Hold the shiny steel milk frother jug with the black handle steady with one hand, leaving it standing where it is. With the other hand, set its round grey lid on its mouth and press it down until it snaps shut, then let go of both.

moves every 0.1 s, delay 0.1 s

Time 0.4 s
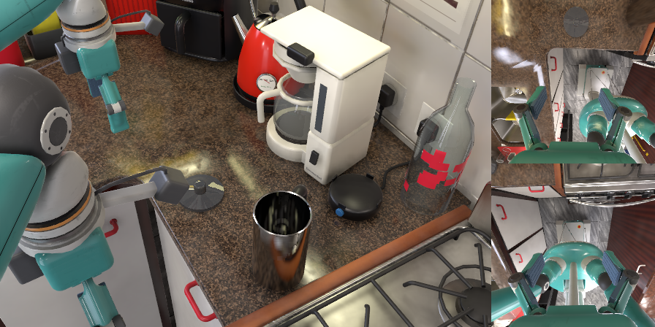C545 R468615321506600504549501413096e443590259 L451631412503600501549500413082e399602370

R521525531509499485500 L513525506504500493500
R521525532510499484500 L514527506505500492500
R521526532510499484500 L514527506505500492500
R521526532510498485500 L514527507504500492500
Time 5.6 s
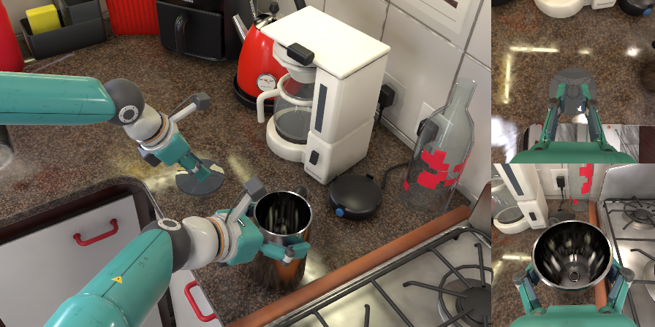C545 R519669385573547550556500417090e458614292 L481674426544587524549500413022e397606376

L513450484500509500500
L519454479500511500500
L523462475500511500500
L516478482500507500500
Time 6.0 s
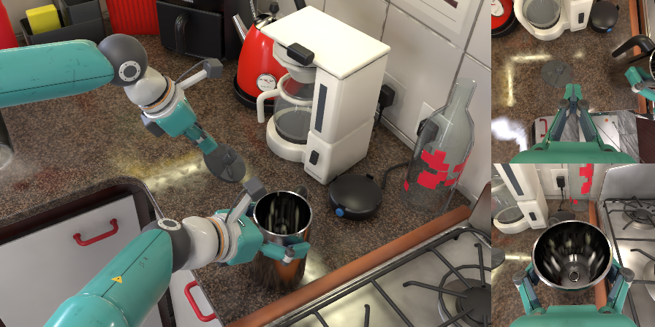C545 R519669385573547550556500417090e458614292 L486656420546587520539500408000e398603371

hold
hold
L497509508500500500540
L494519516500500500540
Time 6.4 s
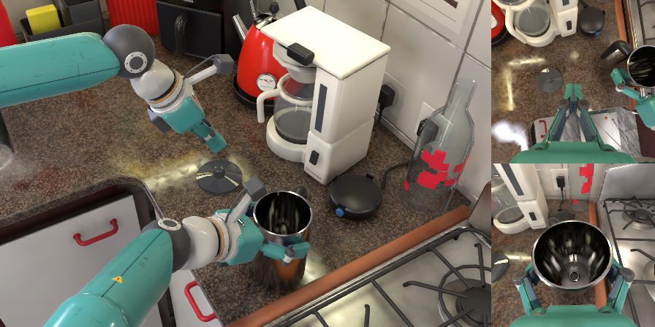C545 R519669385573547550556500417090e458614292 L490651416547587517534500406000e401603370

L491530523500500500540
L489536528500500499540
L489538530500501499539
L489537529
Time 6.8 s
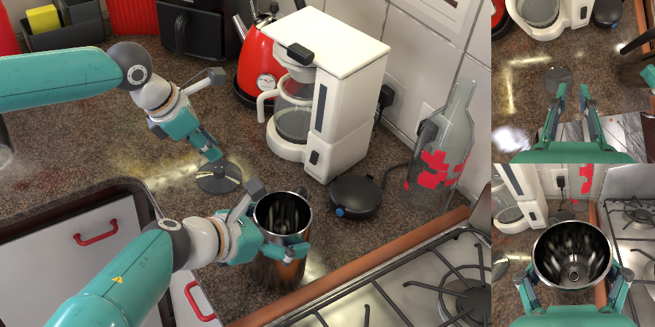C545 R519669385573547550556500417090e458614292 L487663425547587517533500406021e400606375

L491530524
L493522518
L496510509
L499502502
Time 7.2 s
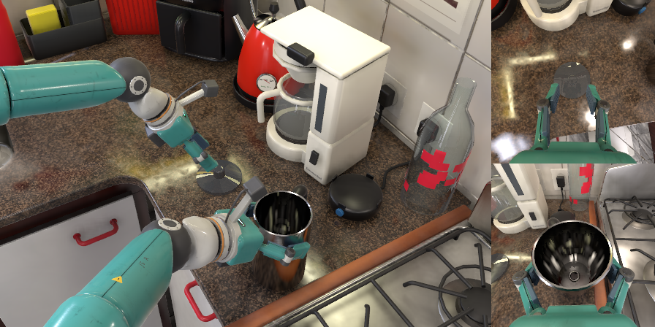C545 R519669385573547550556500417090e458614292 L483677436548586516533500405047e401613381

hold
hold
L504509501
L508519502
